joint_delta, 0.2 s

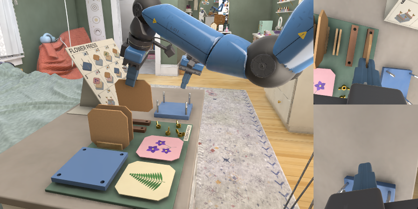R joints 21 9 103 0 -91 59, 531 -388 80, 34 -12 -93, -93 -19 -31, 0. L joints -25 35 80 4 -91 28, 649 -60 179, 34 -22 -91, 1 -97 24, 3. Torso joints 671. Base. Camera 393 585 362, 24 -90 -36, -97 -25 -2

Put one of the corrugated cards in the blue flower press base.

R500500500500500500501 L491466545574535542497 B500500500
